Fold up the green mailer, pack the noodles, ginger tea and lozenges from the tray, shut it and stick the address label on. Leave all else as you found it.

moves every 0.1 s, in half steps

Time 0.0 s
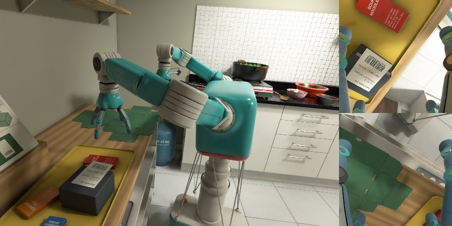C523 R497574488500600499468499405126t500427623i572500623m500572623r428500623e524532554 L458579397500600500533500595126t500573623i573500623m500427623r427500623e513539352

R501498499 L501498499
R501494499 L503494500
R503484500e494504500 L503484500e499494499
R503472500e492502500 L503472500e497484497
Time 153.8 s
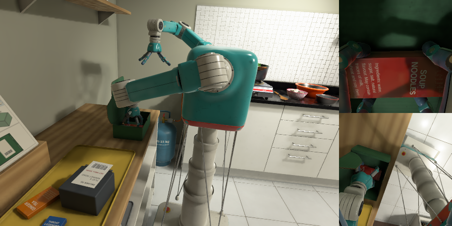C523 R482545531502600501586499448126t500395599i604500600m500604600r396500600e522492590 L459624489500600501423501436083t500550623i548500623m500454623r456500623e466555418

Lm504516498
Lm504516498r513501498
L500500500m504516498
L500504500m504516498
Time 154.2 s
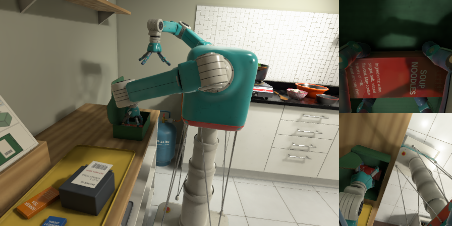C523 R482545531502600501586499448126t500395599i604500600m500604600r396500600e522492590 L459624489500600501423501436083t500550623i548500623m500454623r456500623e466555418

L503504500m504516498
Lm504516498
Lm504516498
Lm504516498
Li482501498m504516498r512501498
L500496500i482501498m504516498
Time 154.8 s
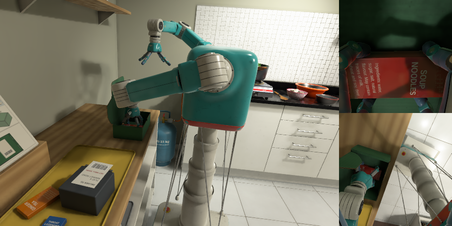C523 R482545531502600501586499448126t500395599i604500600m500604600r396500600e522492590 L459624489500600501423501436083t500551623i548500623m500454623r456500623e467555418

Li482501498m504516498
Li482501498m504516498r512501499
L503498500i482501498m504516498r512501499
Li483501498m503515498r511501499
L503500500t500497500i493500500m502507500r505500500
Lt500501500i501500500m500499500r499500500
Lt500502500i502500500m500498500r498500500
L503502497t500503500i503500500m500497500r497500500
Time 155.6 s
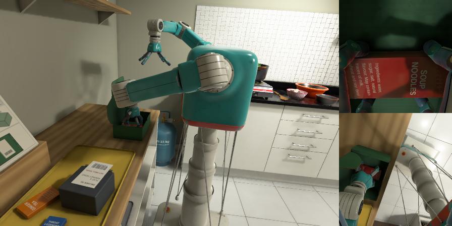C523 R482545531502600501586499448126t500395599i604500600m500604600r396500600e522492590 L459624489500600501423501436087t500553623i550500623m500452623r454500623e467555418

Lt500504500i503500500m500496500r496500500
L501500499t500509500i509500500m500488500r486500500
Lt500507500i509500500m500486500r483500500
Lt500503500m500487499r482500499
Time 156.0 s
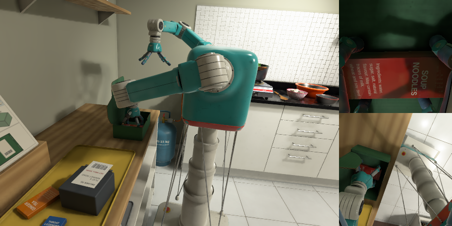C523 R482545531502600501586499448126t500395599i604500600m500604600r396500600e522492590 L459624489500600501423501436104t500560623i557500623m500442623r445500623e467555418

Lm500496500r486500499
Lm500501500r492500499
Lm500503500r498500499
Lr505500500
Lr504500501
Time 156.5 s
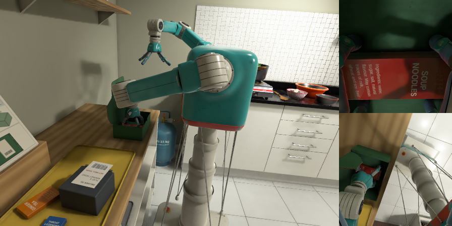C523 R482545531502600501586499448126t500395599i604500600m500604600r396500600e522492590 L459625489500600501423501436108t500560623i560500623m500439623r433500622e467555418

L501496499t500495500i493500501m500507501r507500502
L503472500t500491501i487500501m500513502r512500503
L501440501t500488501i482500501m500518502r518500503
L500420500t500504499i506500499m500495499r500500499
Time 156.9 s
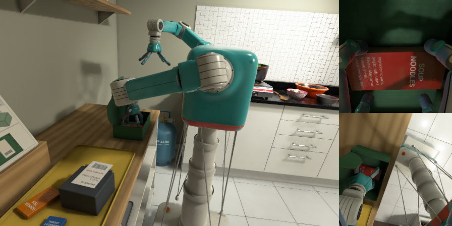C523 R482545531502600501586499448126t500395599i604500600m500604600r396500600e522492590 L459618489500600501423501436088t500552624i549500624m500450624r446500625e465552417

L501418499t500508499i511500499m500490499
L503418500
L503418500
L503440500
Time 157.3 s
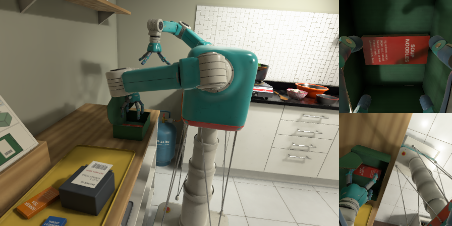C523 R482545531502600501586499448126t500395599i604500600m500604600r396500600e522492590 L459601488500600501423500436105t500559623i559500623m500441624r441500623e462543416

hold
L501496499
hold
Lt500497500i498500500m500501500r502500500
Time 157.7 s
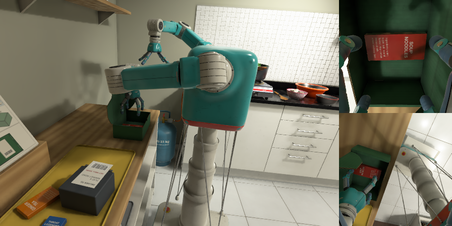C523 R482545531502600501586499448126t500395599i604500600m500604600r396500600e522492590 L459598488500600500423500436106t500560623i559500623m500440624r440500623e462541416

L503496468500504500500t500496500i496500500m500503500r504500500
L506496424500508500500t500499500i499500500m500500499r501500500
L507498396500510500500t500499500i497500500m500502500r503500500
L507498390500512500500t500494501i490500501m500510501r511500501
